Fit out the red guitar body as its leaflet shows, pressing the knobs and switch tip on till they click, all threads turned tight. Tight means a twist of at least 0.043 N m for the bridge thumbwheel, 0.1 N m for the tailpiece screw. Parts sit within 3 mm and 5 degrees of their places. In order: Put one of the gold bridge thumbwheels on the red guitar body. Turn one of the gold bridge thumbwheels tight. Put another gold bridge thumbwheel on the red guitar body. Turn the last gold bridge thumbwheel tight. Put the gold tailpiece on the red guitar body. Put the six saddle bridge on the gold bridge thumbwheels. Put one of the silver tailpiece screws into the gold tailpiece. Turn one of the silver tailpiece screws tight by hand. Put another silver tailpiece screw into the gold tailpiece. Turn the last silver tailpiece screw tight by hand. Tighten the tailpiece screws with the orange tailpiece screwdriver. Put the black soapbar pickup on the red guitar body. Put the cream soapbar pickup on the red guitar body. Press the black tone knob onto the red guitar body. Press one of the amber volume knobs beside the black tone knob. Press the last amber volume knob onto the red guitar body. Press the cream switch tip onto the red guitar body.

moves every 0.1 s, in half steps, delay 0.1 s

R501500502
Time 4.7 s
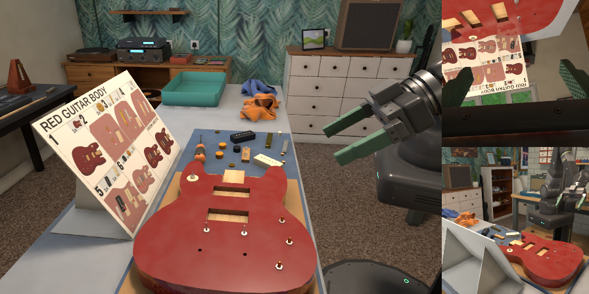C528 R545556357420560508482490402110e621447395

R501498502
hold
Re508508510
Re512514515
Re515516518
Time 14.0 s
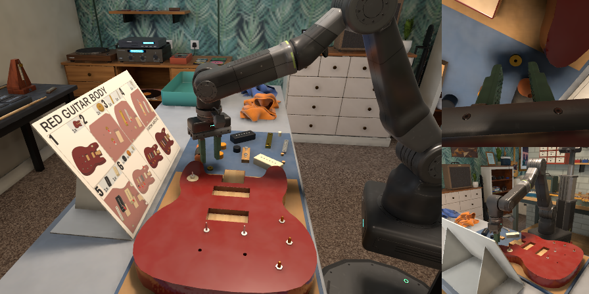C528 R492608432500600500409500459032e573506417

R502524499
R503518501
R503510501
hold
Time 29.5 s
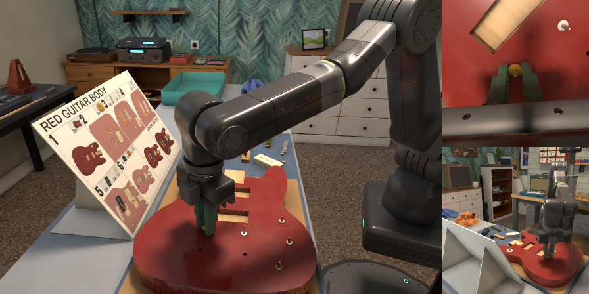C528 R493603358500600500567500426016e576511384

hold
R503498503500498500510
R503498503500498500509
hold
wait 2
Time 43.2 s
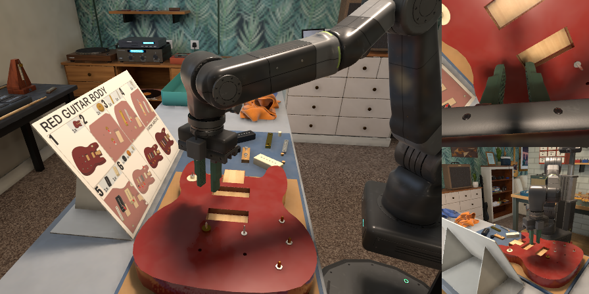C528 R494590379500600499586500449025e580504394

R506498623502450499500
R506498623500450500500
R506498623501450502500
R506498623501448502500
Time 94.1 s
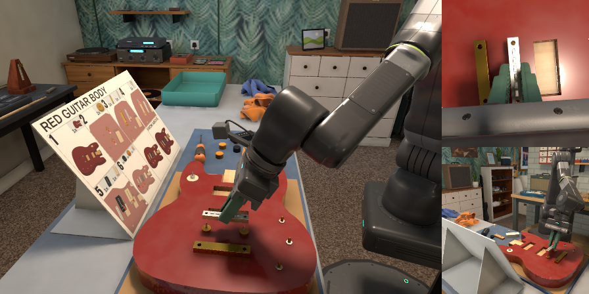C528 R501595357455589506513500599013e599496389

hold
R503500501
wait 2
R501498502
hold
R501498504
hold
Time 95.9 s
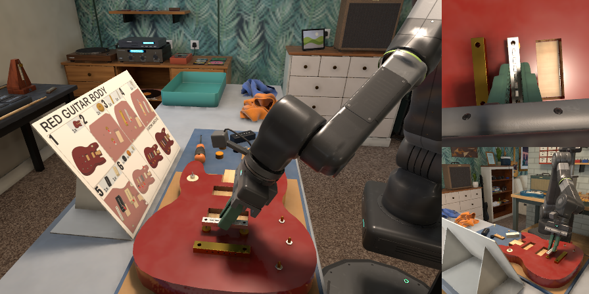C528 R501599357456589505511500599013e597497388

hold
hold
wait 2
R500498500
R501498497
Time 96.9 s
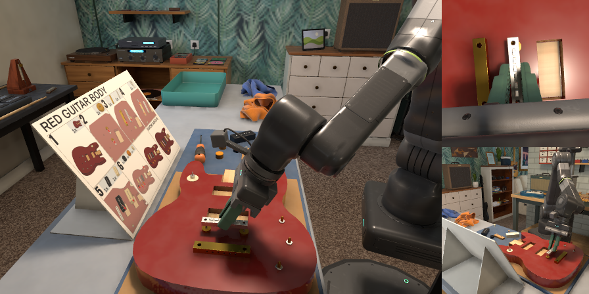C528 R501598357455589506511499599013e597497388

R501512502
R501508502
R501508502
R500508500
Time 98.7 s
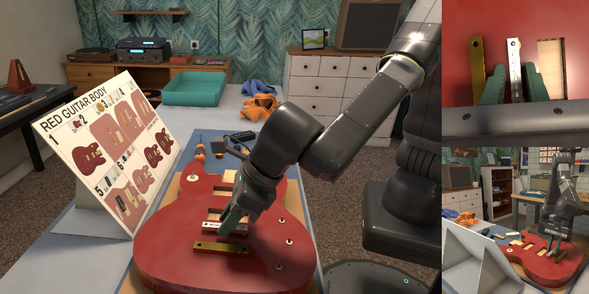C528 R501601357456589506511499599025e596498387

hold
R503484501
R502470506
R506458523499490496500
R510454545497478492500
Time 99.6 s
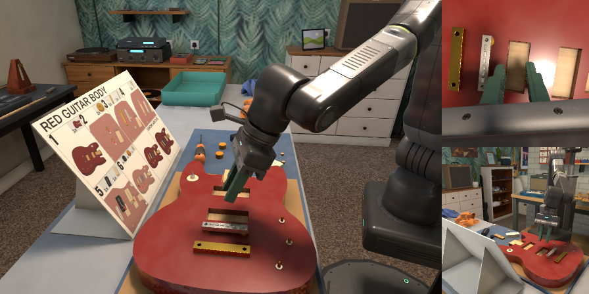C528 R504590372463593495486500599025e603492399

R524498610507446483500
R524498615509446484500
R524498615510444486500
R524500615512444485500
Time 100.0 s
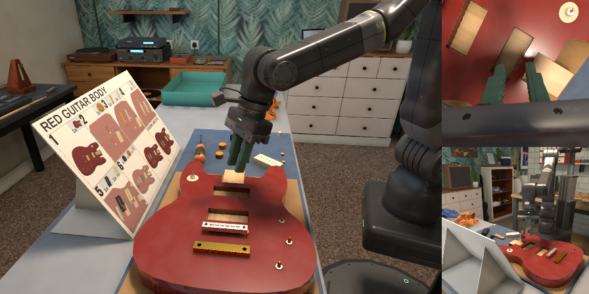C528 R509590397478597487448500585025e604491409

R524500615514446486500
R525502612515446488500
R524504608516448490500
R522512603514452493500
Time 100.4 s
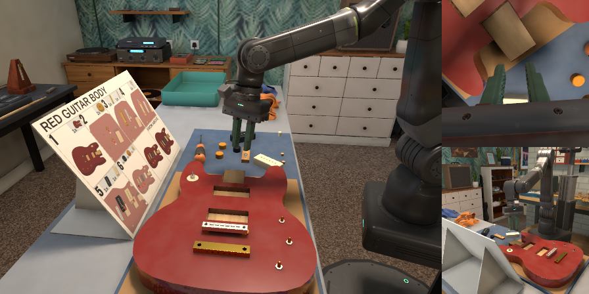C528 R514590421492599489418500557025e601491415

R520526593515456495500
R518538581513460495500
R513544555509472497500
R508546533508484499500
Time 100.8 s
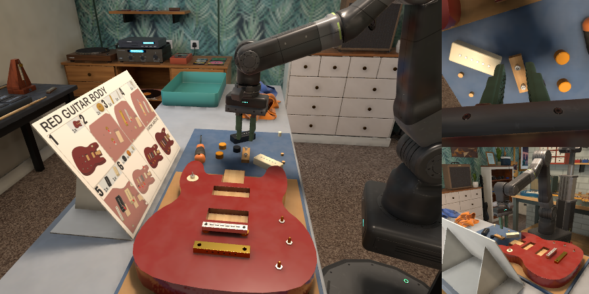C528 R518595441499600497404500526025e597493420

R505536515
R504524505502498499500
R501510502
hold
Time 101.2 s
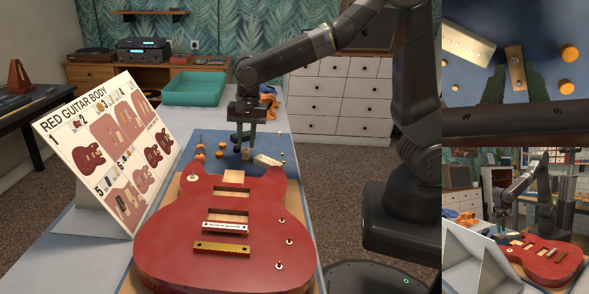C528 R519603446500600500402500519025e593495422

R502498499
hold
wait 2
R504500499
R503500497
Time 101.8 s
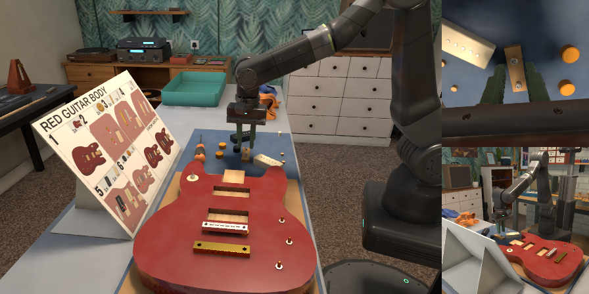C528 R519604446500600500402500519025e592495422

hold
R502498499
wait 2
R502514499
R502528499
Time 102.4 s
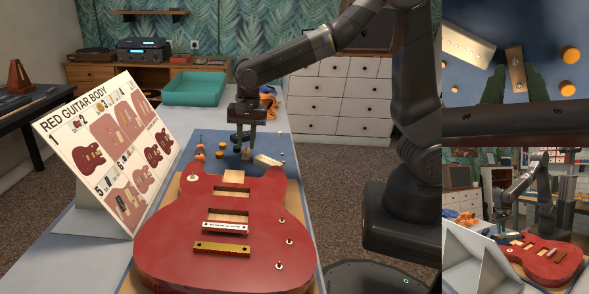C528 R519604446500600500402500519025e593495422

R502530499
R502522499
R502512499
hold
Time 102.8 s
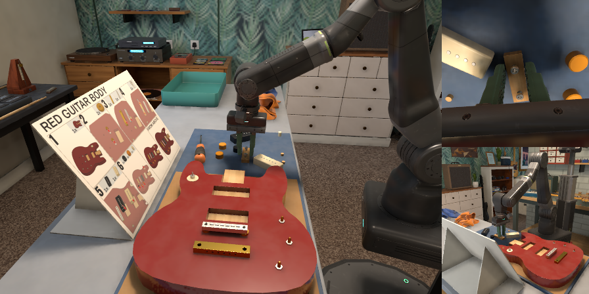C528 R519610446500600500402500519025e589496422

hold
R503498501500500500475
hold
hold
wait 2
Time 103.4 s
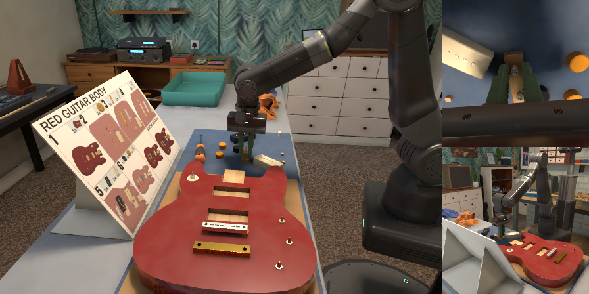C528 R519610446500600500402500519010e589497422

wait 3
R502484499
R501468497
R500442494501496502500
R497424484501490502500
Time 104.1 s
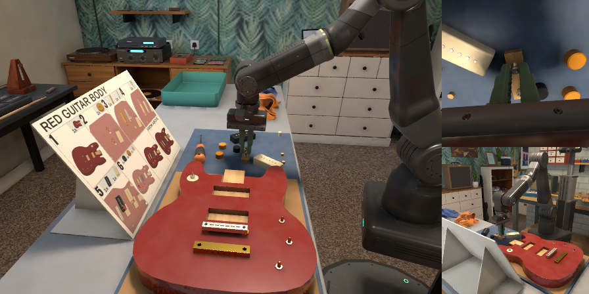C528 R519607446500600500402500519010e591496422

R492418458500474500500
R482426430499458498500
R475446407500446500500
R471470394500438500500
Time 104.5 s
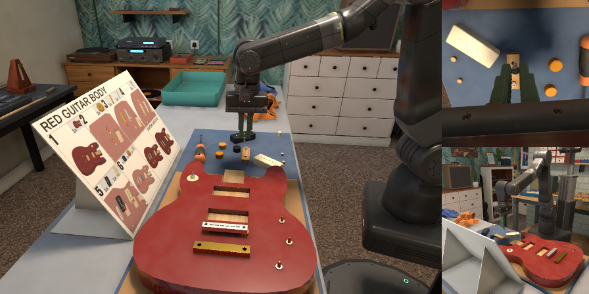C528 R516590437500600500400500500010e598493418

R469488388500434500500
R469496388498432501500
R471500387498432501500
R471500387498434501500
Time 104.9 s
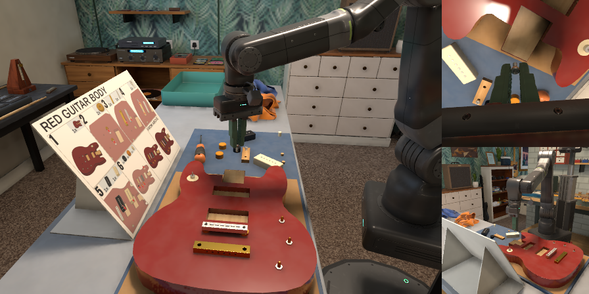C528 R509586413500600501412500452010e596494410

R469500388498434501500
R469500388500434500500
R469500388500432500500
R469500388498432501500
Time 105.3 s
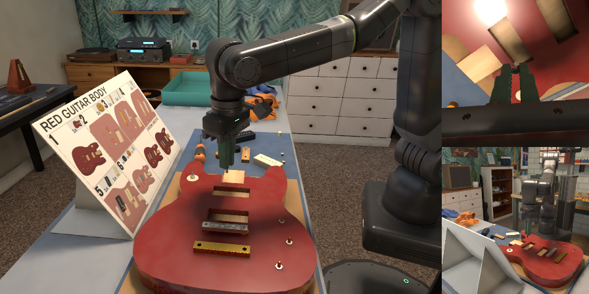C528 R502587387500600501447501415010e589498400

R472500391498436501500
R473502395498438501500
R474506403498442501500
R476512413500446500500
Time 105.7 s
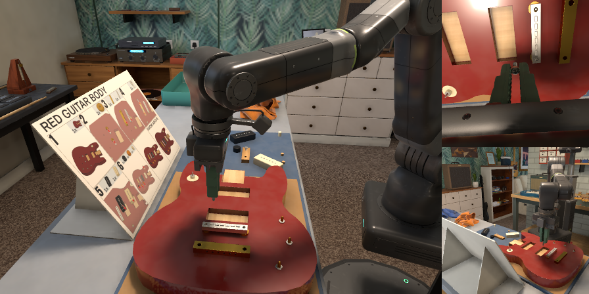C528 R496587363500600501494501400010e582505389

R482522430500456500500
R488528449498470501500
R493524473498484501500
R499518490498492501500
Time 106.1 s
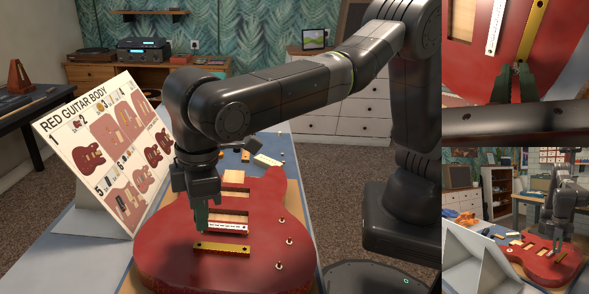C528 R491592347500600501527501404010e576512380

R501508497
hold
R503498501
hold
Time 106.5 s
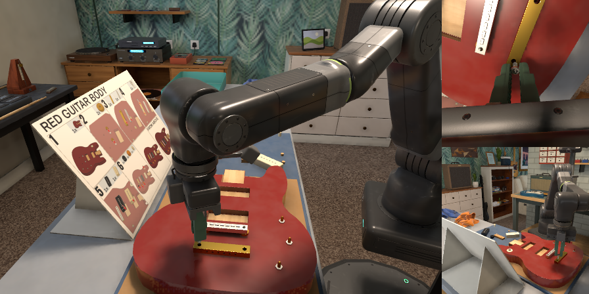C528 R491594345500600500531500405010e575514379

hold
hold
hold
R503498503
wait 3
R503500501
R503504501
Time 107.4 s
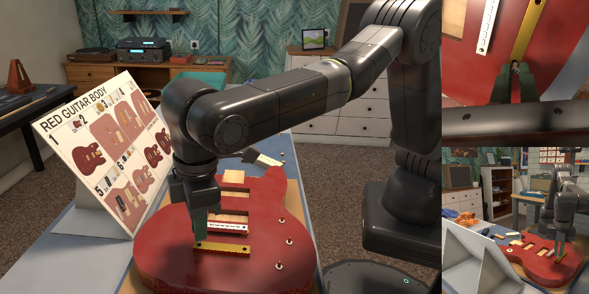C528 R491594346500600500531500405010e575513379

R502506499
R500508500
R503508501
R503508501
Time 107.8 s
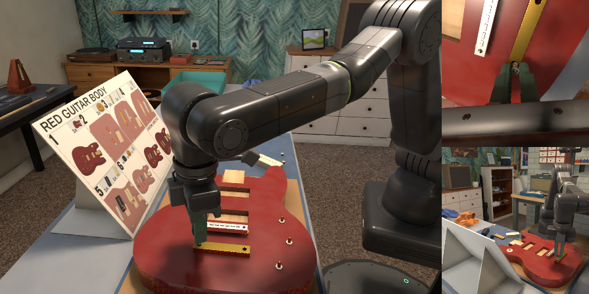C528 R491596345500600500531500405010e574514378

R503508501
R503508501
R503508501
R503508501
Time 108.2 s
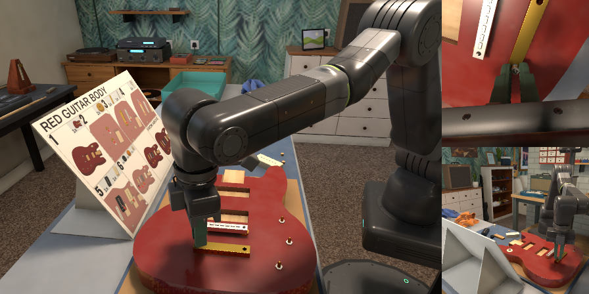C528 R491598346500600500531500405010e574514378

R503508501
R503508501
R503506501
hold
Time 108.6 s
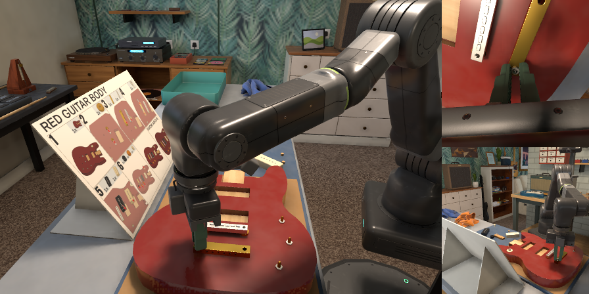C528 R491600346500600500531500405010e574515378

R503498501
hold
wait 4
R503498501500550500500
R503498501500600500500
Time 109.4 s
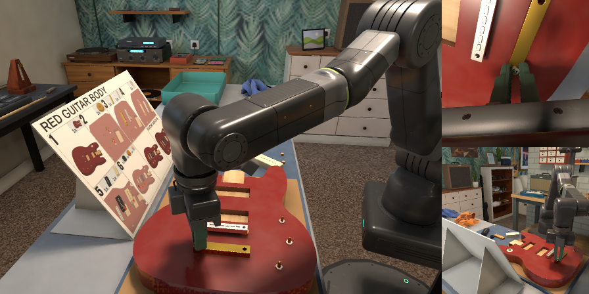C528 R491600346500600500526500403010e574515378

R503498501500616500500
R503498501500616500500
R503498501500616500500
R503498501500616500500
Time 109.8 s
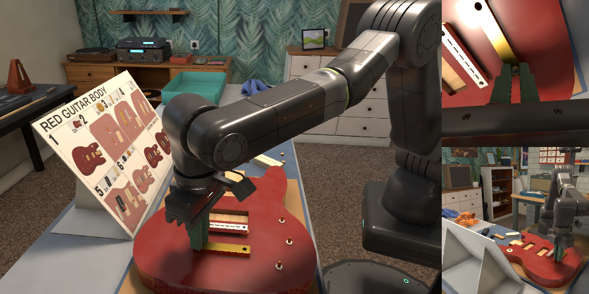C528 R491600346500600500442500418010e574515378

R503498501500616500500
R502498499500618500500
R502498499500618500500
R502498499500616500500
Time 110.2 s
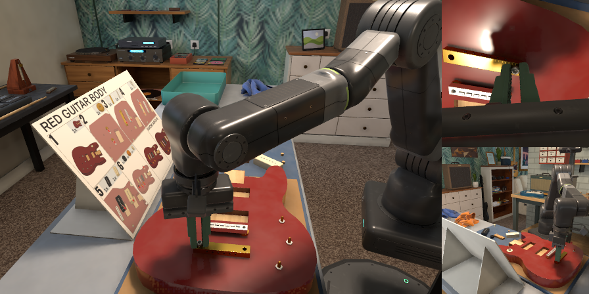C528 R491600346500600500400500494010e574515378

R502498499500616500500
R503498501500618500500
R503498501498618501500
R503498501498616501500
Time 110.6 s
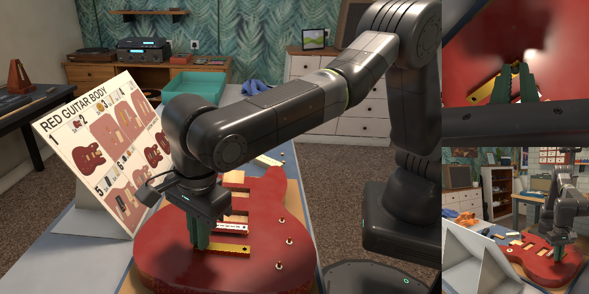C528 R491600346500600500432500573010e573515378

R501498502500616500500
R501498502500618500500
R503498501500618500500
R503498501500616500500
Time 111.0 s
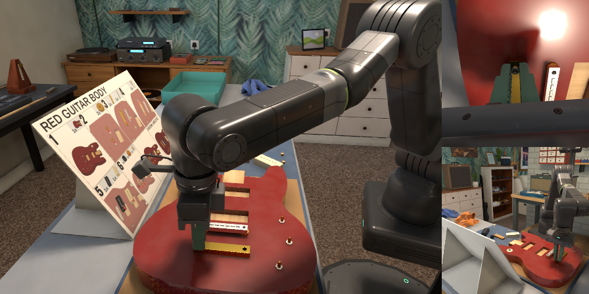C528 R491600346500600500514500599010e573515378

R503498501500616500500
R501498502501618502500
R503498501501618502500
R503498501500616500500
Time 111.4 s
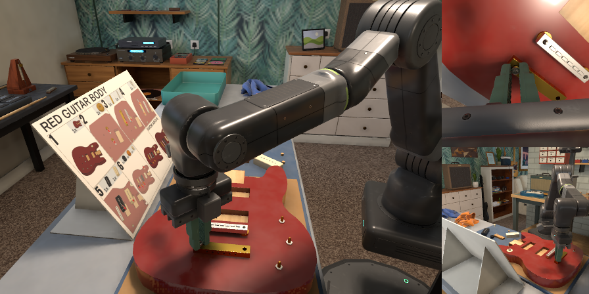C528 R491600346500600500586500551010e573515378

R503498501500616500500
R503498501500618500500
R503498501500618500500
R503498501501608502500
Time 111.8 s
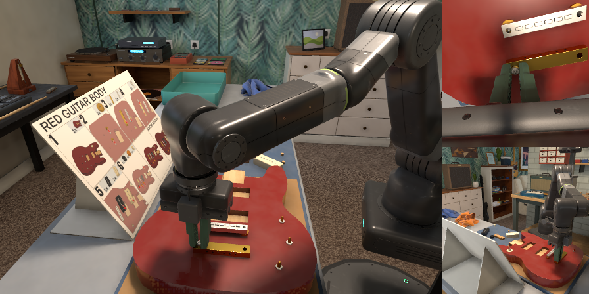C528 R491600346500600500594500465010e573515378

R503498501501568502500
R503498501500524500500
hold
hold
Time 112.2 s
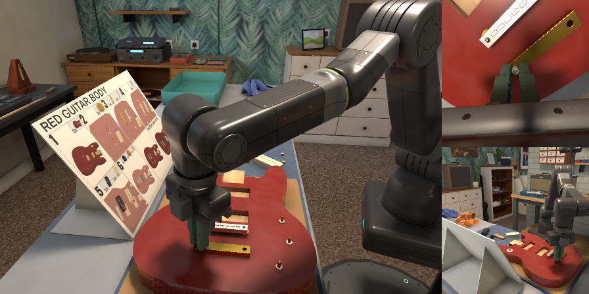C528 R491600346500600500572500430010e573515378

R503498501500500500510
R503498501500500500508
hold
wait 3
R503498501500474500500
